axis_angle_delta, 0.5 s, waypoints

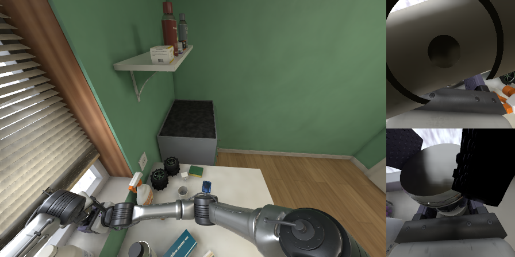R 676 -16 187, 80 47 -36, 50 -86 -1, 60. L 680 -16 270, 50 -1 -87, -2 -100 0, 62. Base. Camera 206 -74 811, 42 -68 -60, -85 -53 0

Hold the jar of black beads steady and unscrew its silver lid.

right position: 0.0 0.0 0.0; rotation: -0.68 0.00 0.73 0.1; gripper: 5.0
left position: 0.0 0.1 0.0; rotation: 0.00 0.00 1.00 33.3; gripper: 5.2
base: 0.0 0.0 0.0
